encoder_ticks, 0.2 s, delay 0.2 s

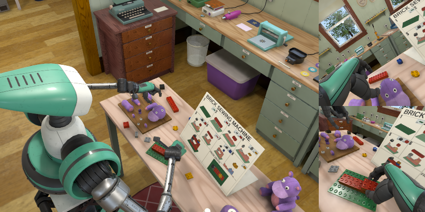R joints 27 42 -48 106 44 -46 36, 442 -57 47, -9 39 -92, 95 31 4, 25, tips 15 26 124, 25 66 125, 5 66 125, -10 43 56, -22 42 51. L joints 29 57 -40 106 26 -36 46, 556 238 139, 38 -16 -91, -91 9 -39, 33, tips 15 -14 125, 15 -80 125, 7 -44 74, -10 -40 66, -22 -39 60. Torso joints 308. Base. Camera -124 -786 1254, 41 59 -69, 82 -58 -1
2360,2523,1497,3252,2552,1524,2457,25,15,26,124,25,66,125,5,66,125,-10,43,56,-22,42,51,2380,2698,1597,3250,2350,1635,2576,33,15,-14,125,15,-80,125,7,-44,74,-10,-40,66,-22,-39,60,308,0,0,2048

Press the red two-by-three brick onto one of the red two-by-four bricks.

2358,2521,1494,3243,2552,1527,2453,10,19,68,104,21,42,116,5,46,116,-11,43,56,-22,42,51,2381,2697,1597,3248,2351,1635,2575,33,15,-14,124,15,-80,125,7,-44,73,-10,-40,66,-21,-39,59,308,0,0,2048
